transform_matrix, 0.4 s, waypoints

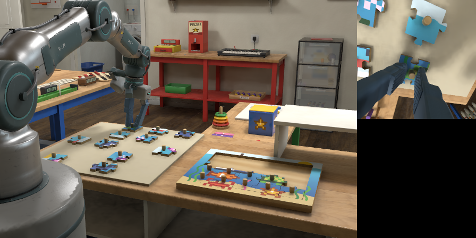R 750 233 33, -2 14 -99, -12 98 14, 19. Base. Camera -434 -660 461, 83 49 -27, 50 -86 0
matrix: -0.993 -0.115 -0.017 0.750 -0.116 0.983 0.142 0.233 0.000 0.143 -0.990 0.033; gripper: 0.019
base: 0.000 0.000 0.000

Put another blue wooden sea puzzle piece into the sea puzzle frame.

matrix: -0.993 -0.115 -0.018 0.749 -0.116 0.983 0.141 0.232 0.002 0.142 -0.990 0.027; gripper: 0.001
